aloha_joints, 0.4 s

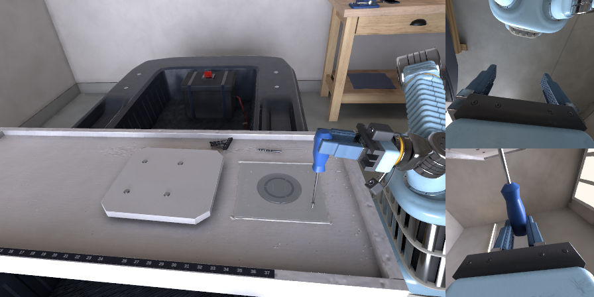R joints 39 7 24 95 53 -79 -72, 449 -642 970, 6 -98 18, 100 7 1, 29. L joints -69 22 -19 59 -6 116 49, 311 -31 962, 0 0 -100, 0 100 0, 94. Torso joints 241. Camera 925 -758 1298, -80 -14 -59, -13 99 -7
[-1.203, 0.386, -0.324, 1.031, -0.109, 2.016, 0.851, 1.00, 0.681, 0.120, 0.412, 1.653, 0.929, -1.387, -1.248, 0.30, 0.241]

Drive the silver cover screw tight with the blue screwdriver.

[-1.203, 0.386, -0.324, 1.030, -0.109, 2.015, 0.851, 1.00, 0.778, -0.084, 0.320, 1.847, 0.747, -0.907, -0.983, 0.00, 0.241]
